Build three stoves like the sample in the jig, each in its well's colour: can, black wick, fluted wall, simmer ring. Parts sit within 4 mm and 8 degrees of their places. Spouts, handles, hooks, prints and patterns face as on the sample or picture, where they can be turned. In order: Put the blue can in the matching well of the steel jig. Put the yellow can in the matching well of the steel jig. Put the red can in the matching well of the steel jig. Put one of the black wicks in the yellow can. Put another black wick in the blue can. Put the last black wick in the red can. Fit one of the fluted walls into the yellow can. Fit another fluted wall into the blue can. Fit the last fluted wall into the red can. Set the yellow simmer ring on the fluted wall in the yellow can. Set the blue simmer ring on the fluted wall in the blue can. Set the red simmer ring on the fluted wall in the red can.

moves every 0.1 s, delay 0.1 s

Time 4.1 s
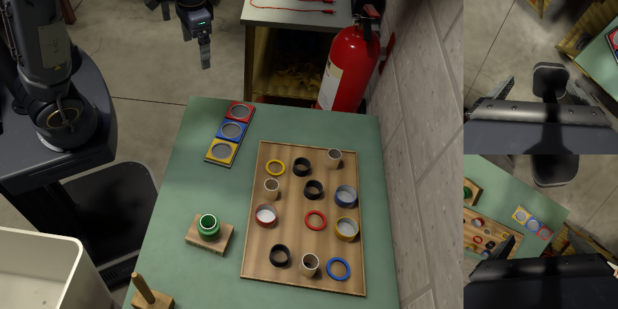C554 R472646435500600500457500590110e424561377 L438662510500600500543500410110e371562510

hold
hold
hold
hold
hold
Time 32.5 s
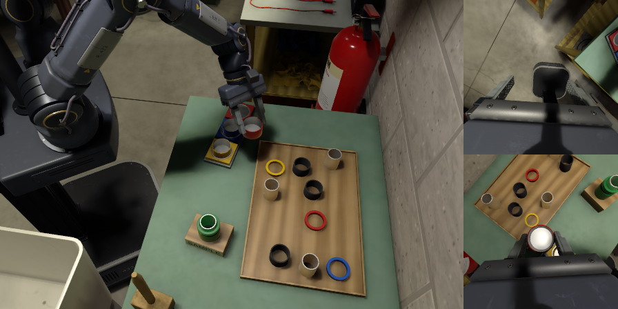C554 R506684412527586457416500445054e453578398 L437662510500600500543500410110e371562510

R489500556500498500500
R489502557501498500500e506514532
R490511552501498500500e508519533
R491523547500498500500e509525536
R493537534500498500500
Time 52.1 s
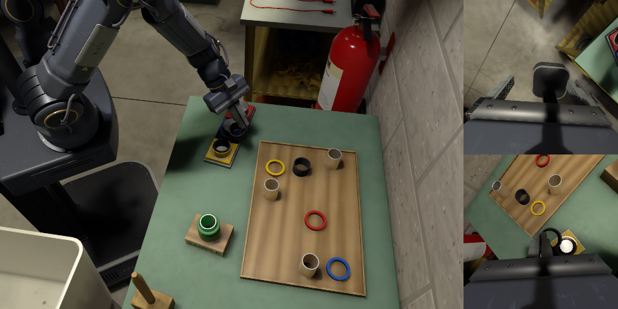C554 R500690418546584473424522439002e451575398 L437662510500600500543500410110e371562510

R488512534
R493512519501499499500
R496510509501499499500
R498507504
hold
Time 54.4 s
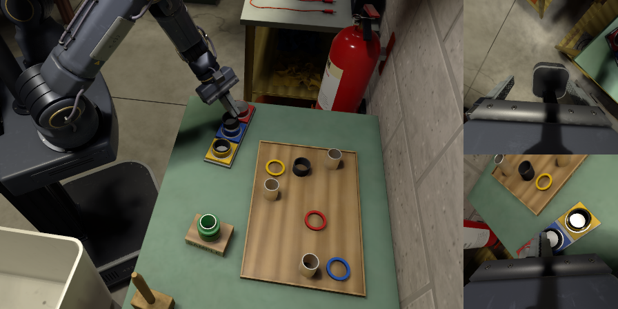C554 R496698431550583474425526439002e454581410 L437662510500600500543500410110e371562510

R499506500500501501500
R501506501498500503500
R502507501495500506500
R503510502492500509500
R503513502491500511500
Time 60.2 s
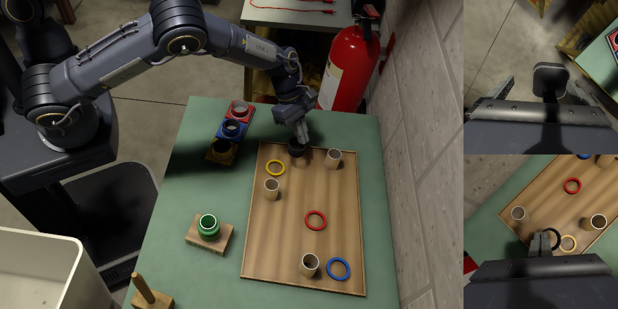C554 R539693407535587464424504435002e467594393 L437662510500600500543500410110e371562510

R463488543504500496500
R462493544504499496500
R462496544504499496500
R461498545504499496500
R461500544504499495500
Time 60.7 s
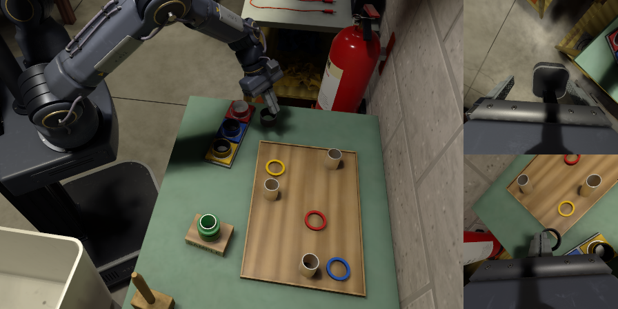C554 R522689428541586470425513435002e461586400 L437662510500600500543500410110e371562510

R462504543504499495500
R464507541505499496500
R471510533504499497500
R480512522503499497500
R489511512502500498500
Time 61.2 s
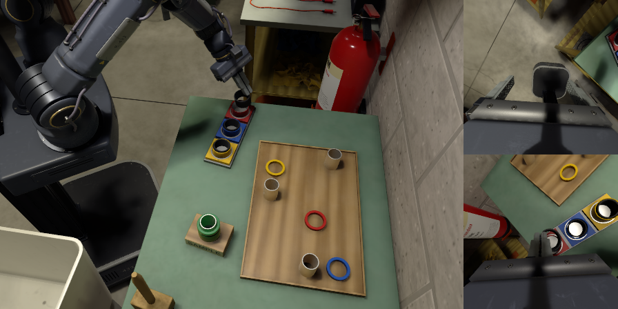C554 R505693448548584477428523435002e456584414 L437662510500600500543500410110e371562510

R494508505502500499500
R498505501
R499502500
hold
hold
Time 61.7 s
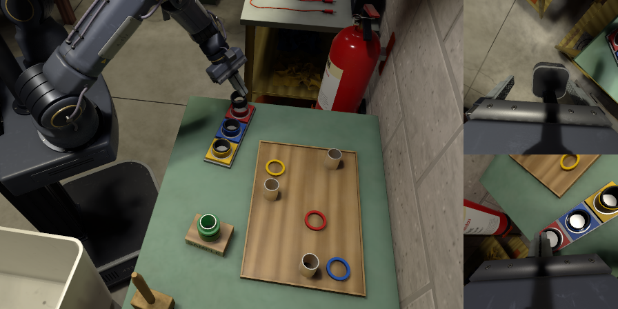C554 R503696451550584478428526435002e456586417 L437662510500600500543500410110e371562510

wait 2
R500502498500500499500
R501505498501500498500e503505501
R500507499e504506501
R500506499
R500506500
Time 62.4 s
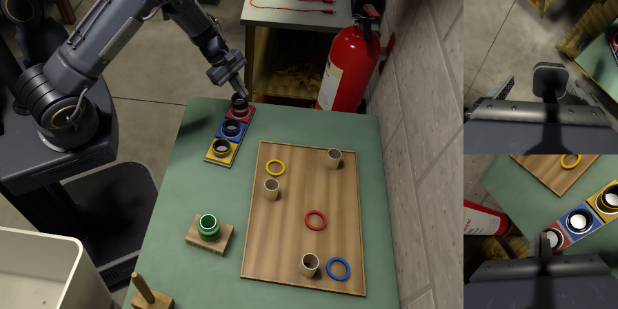C554 R503698451551583479429527436002e457588418 L437662510500600500543500410110e371562510

R500506500
R500507501497500502500
R501507501494500506500
R502510502491500509500
R503512502490500511500
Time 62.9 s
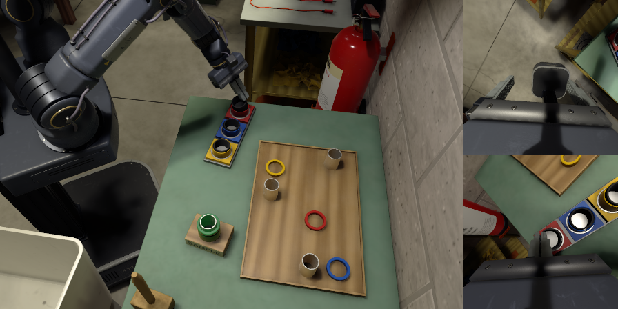C554 R504702451548584475428522435002e458591420 L437662510500600500543500410110e371562510

R502512502491500510500
R501510501494500507500
R500506500497500504500
hold
hold
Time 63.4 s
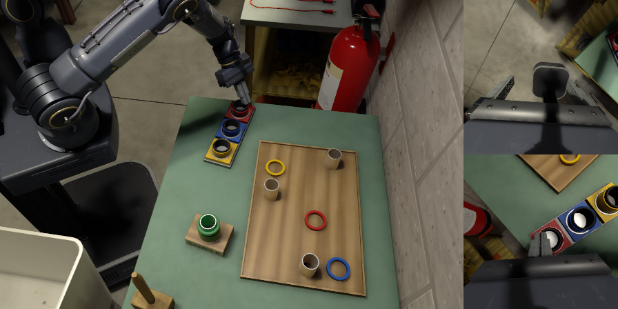C554 R505707452535587464426502433002e463600423 L437662510500600500543500410110e370562510

R499499499500500500511
hold
hold
hold
R499498499
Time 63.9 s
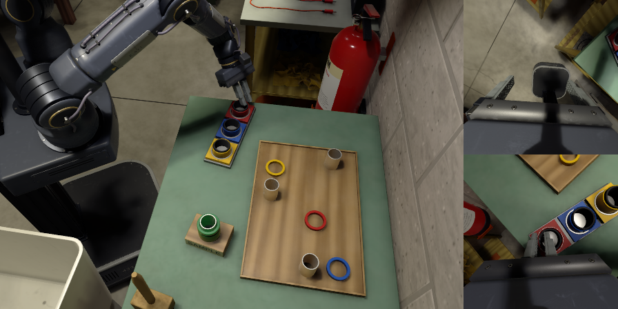C554 R505707452535587464426502433013e463600423 L437662510500600500543500410110e370562510

R500490498
R501481493500500500536
R505475479
R509474463
R512478451
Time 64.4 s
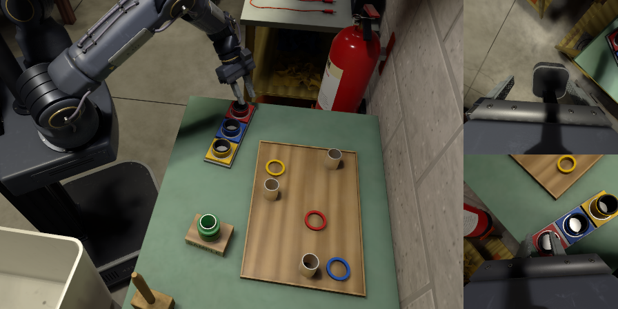C554 R506700446535587464426502433048e461592415 L437662510500600500543500410110e371562510

R514484446
R514489445
R514492444
R514494444
R514496445e499494467
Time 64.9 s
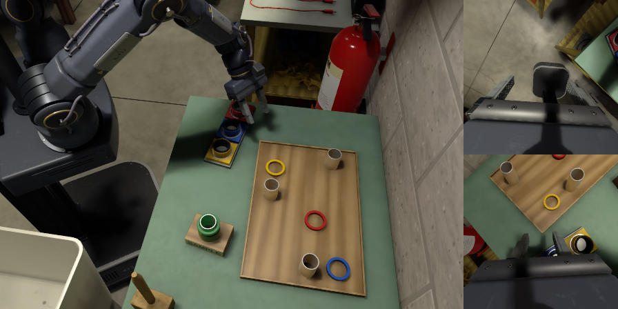C554 R514693418535587464426502433049e459584396 L437662510500600500543500410110e371562510

R514497444499501500500e499496468
R514498445
R514498446
R514498444
R513499446
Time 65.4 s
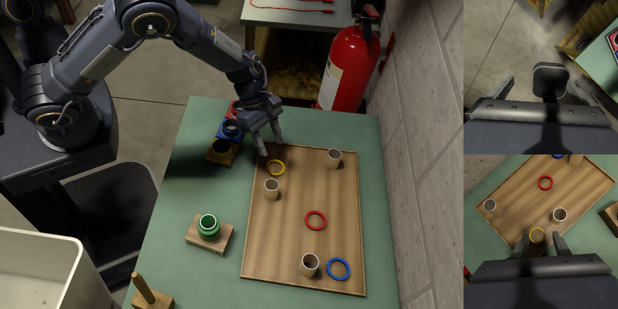C554 R521692389534587463425501434049e458582381 L437662510500600500543500410110e371562510

R514499444500501500500
R514499444
R514499445
R514500444499500500500
R514502445
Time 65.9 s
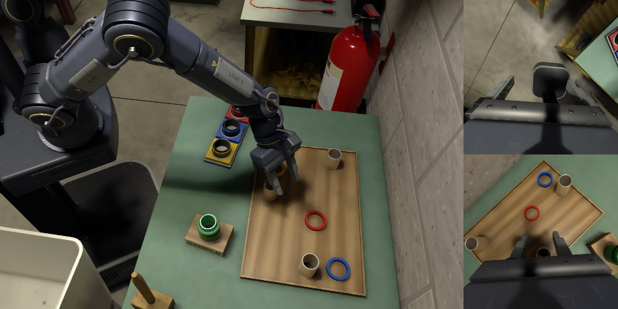C554 R529692359533587463425501434049e457585368 L437662510500600500543500410110e371562510

R514503446
R513503447500501500500
R512506448
R512508453
R509509465
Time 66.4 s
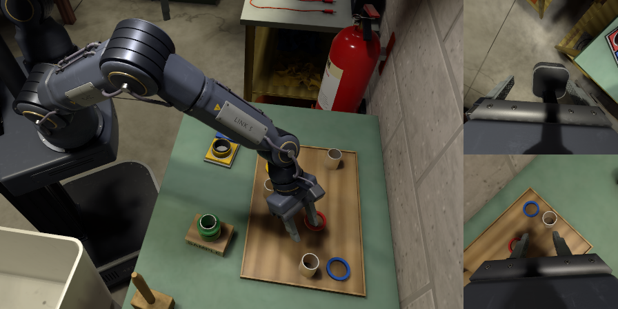C554 R535694334532587462424500435049e458591358 L437662510500600500543500410110e371562510

R505508477
R502506489
R500504496
R499502499
R499500500
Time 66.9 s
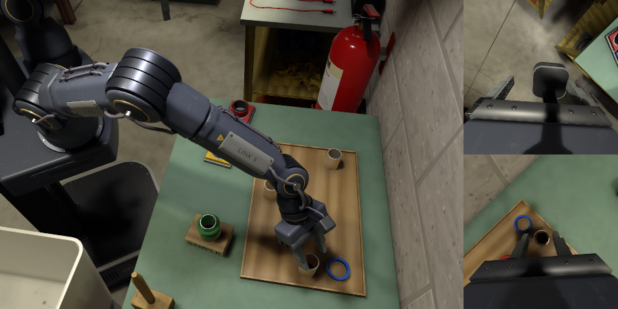C554 R538699322533587462424500435049e459598353 L437662510500600500543500410110e371562510

hold
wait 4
R498498501
hold
hold
hold
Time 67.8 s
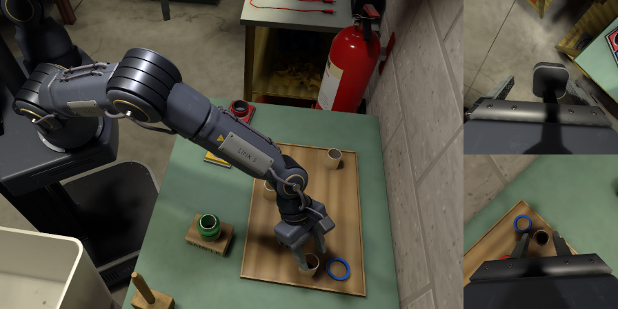C554 R538699322533587462424500435049e459598353 L437662510500600500543500410110e371562510

R499503501
R499508501
R499512500
R499514500
R499513500
R499509501499500500500
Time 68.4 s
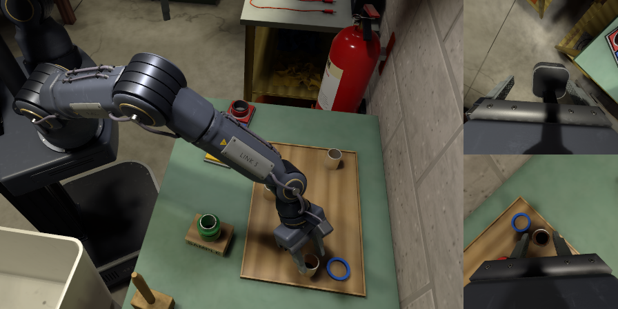C554 R538705322533587462424500435049e462601353 L437662510500600500543500410110e371562510

hold
hold
R499498500
R499499500500500500486
hold
hold
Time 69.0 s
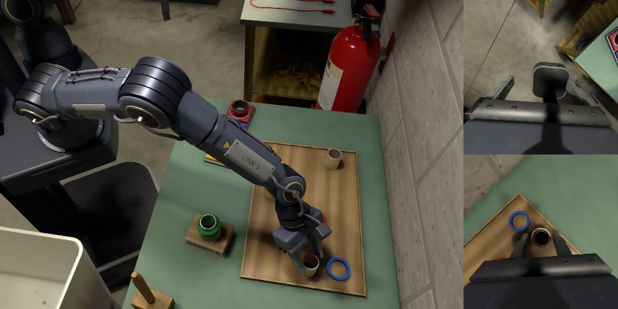C554 R538707322532586462424499435049e463602354 L437662510500600500543500410110e371562510

hold
hold
hold
R499493500
R498485501
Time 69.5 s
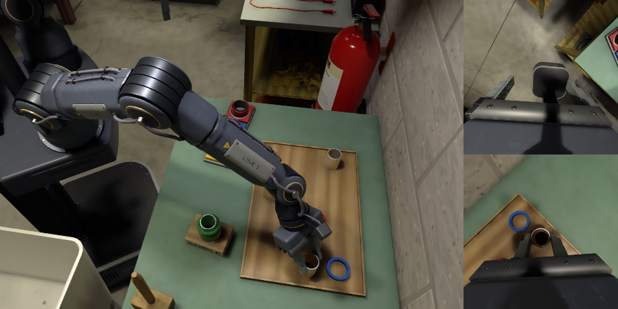C554 R538706322532587462424499435038e462602354 L438662510500600500543500410110e371562510

R495474507e489483499
R489465518
R482464529
R476472538
R473480543
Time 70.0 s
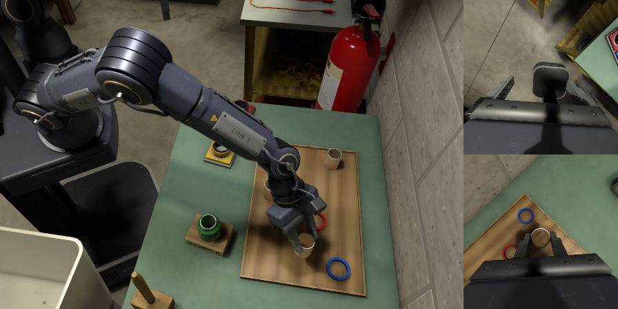C554 R532691333533586462424500435038e455588358 L437662510500600500543500410110e371562510

R471486546501500500500
R470490547
R470493548500499500500
R470496548
R470498549
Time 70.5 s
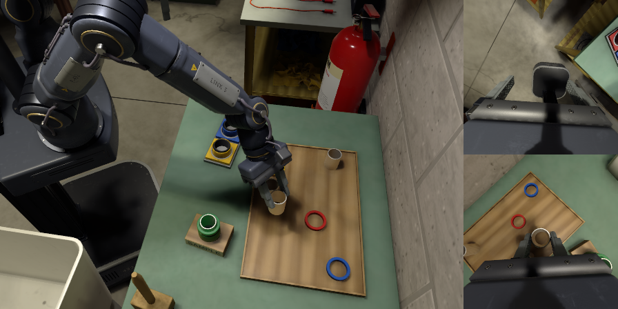C554 R519687356533586462425500434038e449578366 L437662510500600500543500410110e371562510

R470499548
R470500548500499501500
R471500547e499496513
R471501548500499500500
R471503547
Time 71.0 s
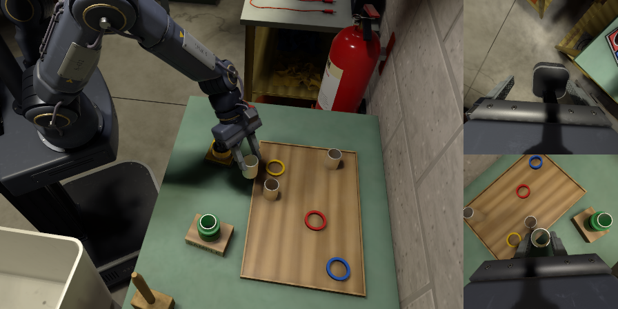C554 R504687381533586462426500433038e446573375 L437662510500600500543500410110e371562510

R471504547
R472506545
R473508543500499500500
R477510535
R484511523
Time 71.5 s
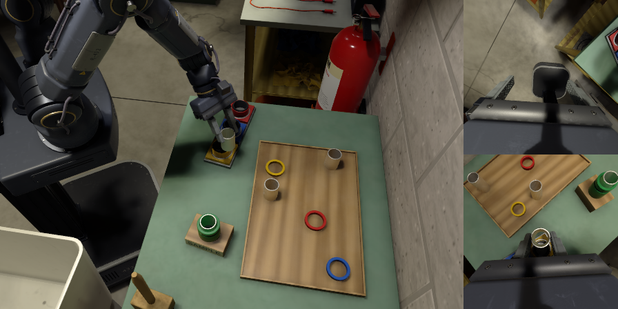C554 R489691406534586462427500432038e450574390 L437662510500600500543500410110e371562510

R491510513501500501500
R496507506
R499504502
hold
R499500499
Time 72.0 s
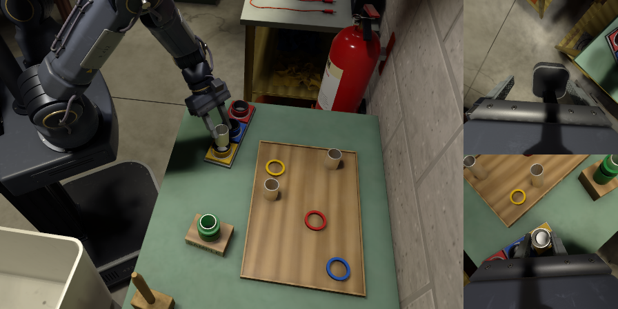C554 R486694410534587463427500432038e453577393 L437662510500600500543500410110e371562510

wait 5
R500500499
hold
hold
hold
R498502499
R497505499
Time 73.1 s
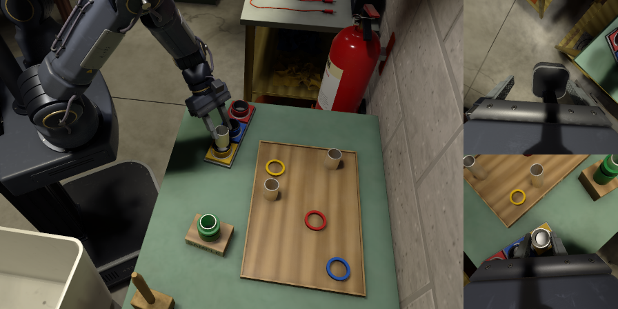C554 R487694410534587463427500432038e453577393 L437662510500600500543500410110e371562510

R497508500
R498509500
R500511500
R500514500
R499516500
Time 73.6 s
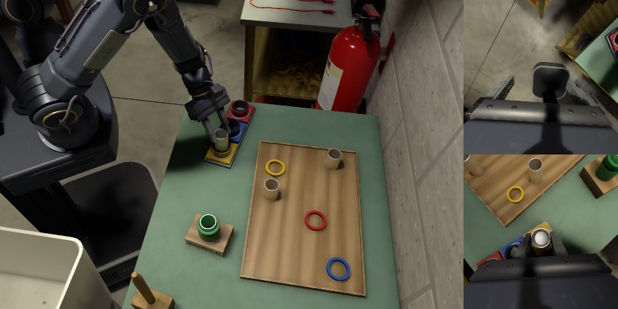C554 R486700410534587463427500432038e456580396 L437662510500600500543500410110e371562510

R499515499
R499511499
R499507499
R499503500
hold
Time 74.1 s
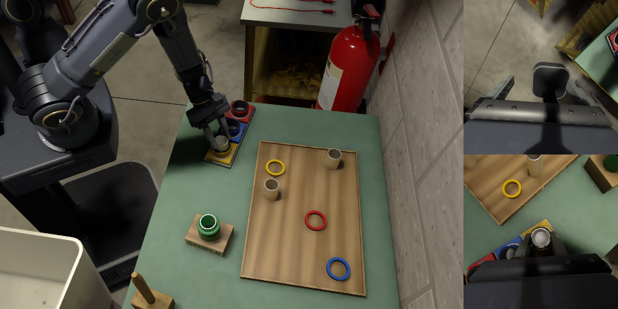C554 R486705410534587463427500432038e459584399 L437662510500600500543500410110e371562510

hold
R499500500500500500511
hold
hold
hold
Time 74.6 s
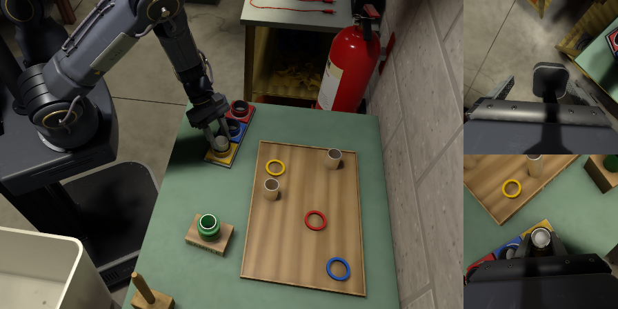C554 R486706410534587463427499432048e459584399 L437662510500600500543500410110e371562510

hold
R499497499
R499491499
R501484498
R507476492
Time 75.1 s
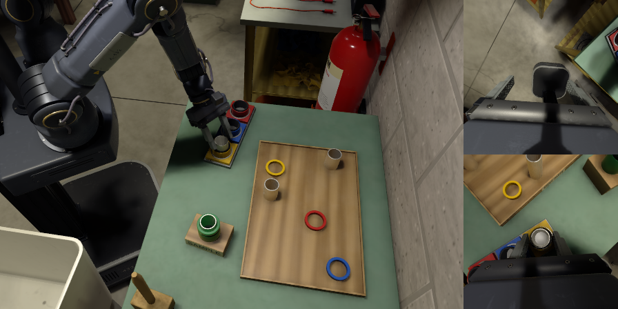C554 R486702409534587463427499432049e457582397 L437662510500600500543500410110e371562510

R516471483
R525476472
R532485465
R535493462
R536497462e503505478
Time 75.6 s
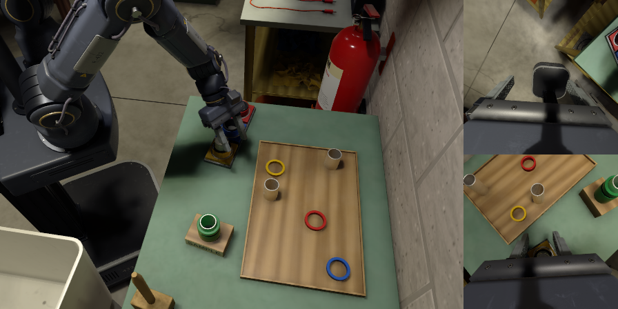C554 R498693397533587463427499432049e452576387 L437662510500600500543500410110e371562510

R535500462
R534503464
R531507466
R527510471500500499500
R518511480
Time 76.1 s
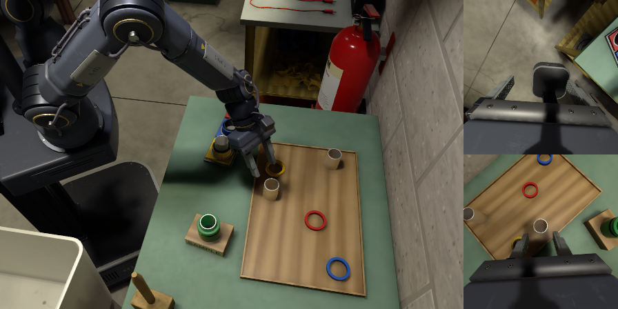C554 R516695378533587463427499432049e455580377 L437662510500600500543500410110e371562510

R509511490
R503508496
R501506499
hold
hold
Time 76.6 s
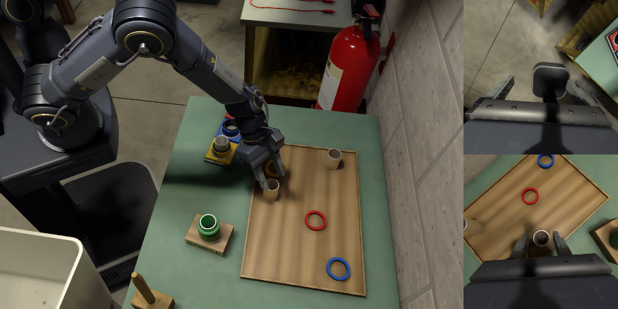C554 R520700374534586463427500432049e459585376 L437662510500600500543500410110e371562510

hold
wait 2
R498507500
R498514500
R499516500
R500513500
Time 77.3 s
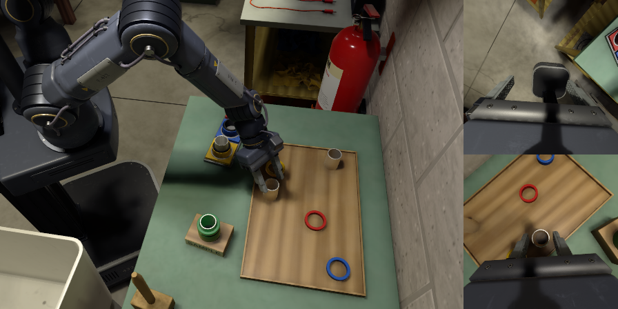C554 R520705374534586463426500432049e462588377 L437662510500600500543500410110e371562510

R499508500
hold
hold
R499500500501500500486
hold
R499499500
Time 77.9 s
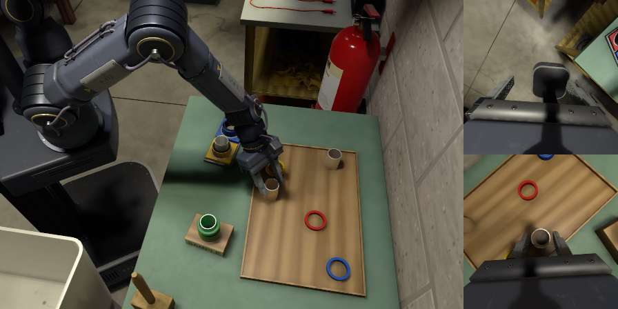C554 R520707374534587464426500432049e463589378 L437662510500600500543500410110e371562510

hold
R499497500
R499490500
R498481502
R495469509
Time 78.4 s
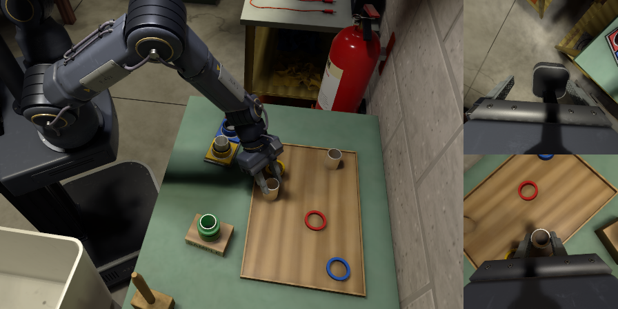C554 R520706374534587464426500432038e462588377 L437662510500600500543500410110e371562510

R490461518499499500500
R484465530
R480473539
R477482546500500500500
R476489548500499500500e497495515
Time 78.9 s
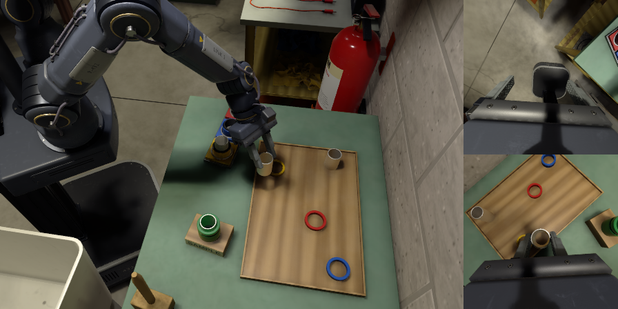C554 R514690385534586463427500431038e453578379 L437662510500600500543500410110e371562510

R476495548
R475499549
R476502548
R476503547500499500500
R477507545
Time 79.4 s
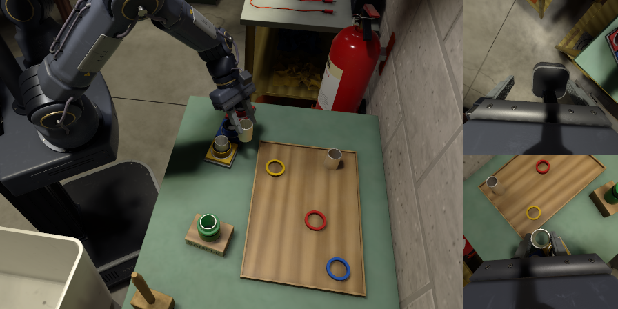C554 R502687411535586464428500431038e453577390 L437662510500600500543500410110e371562510

R479510540
R486512528
R492512516501499500500
R496509507
R498506502
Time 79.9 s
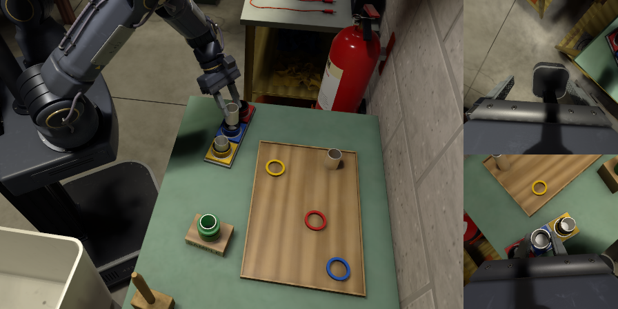C554 R494692429535586464429500430038e456581403 L437662510500600500543500410110e371562510

R499503500
hold
hold
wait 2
R500504500
R500509500
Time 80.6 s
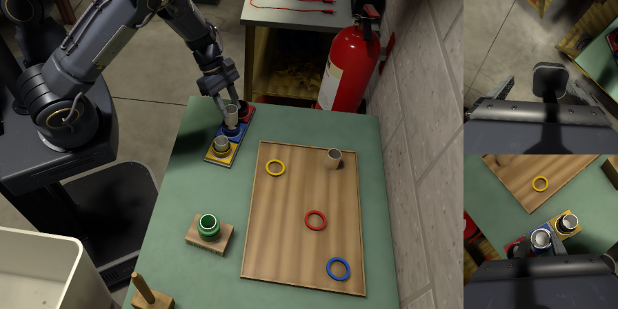C554 R493695430536587465429501429038e457582405 L437662510500600500543500410110e371562510

R500513499
R499515499
R499517499
R498518499
R499514499
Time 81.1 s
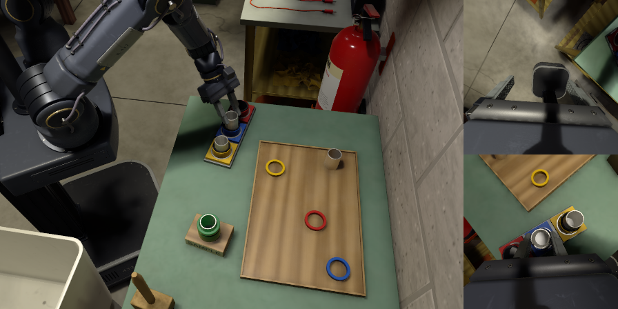C554 R493702430536587465429501430038e459586407 L437662510500600500543500410110e371562510

R499509500
hold
hold
hold
hold
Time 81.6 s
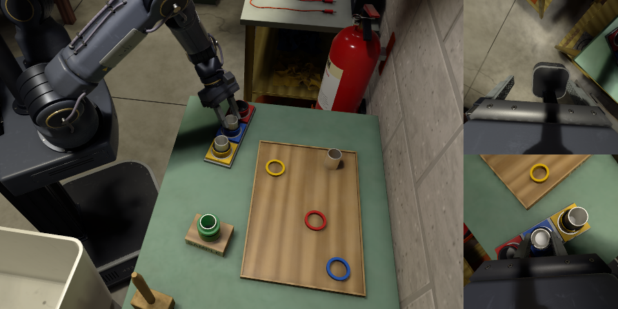C554 R493705430536587465429501430038e461589410 L437662510500600500543500410110e371562510

R499500499500500500511
hold
hold
hold
R500495500
R500486500
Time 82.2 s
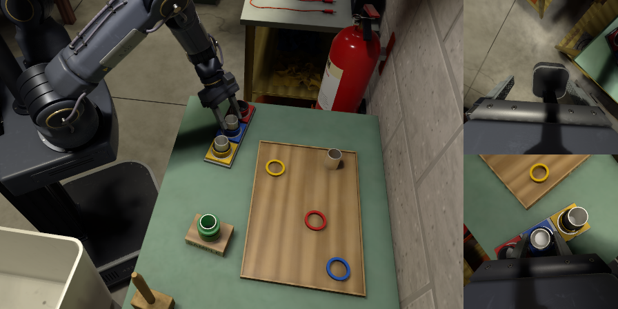C554 R493705430535587465429500430049e461588409 L437662510500600500543500410110e371562510

R507477497
R519471491
R533474485
R544482481
R549490478e511509481
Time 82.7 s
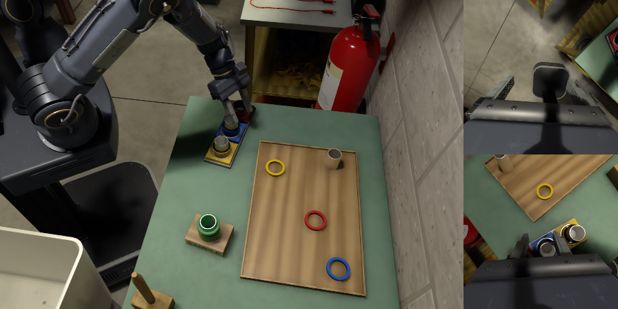C554 R506693424535587465429500430049e459584400 L437662510500600500543500410110e371562510

R550495478
R550498478
R550499479
R550499479
R551499478
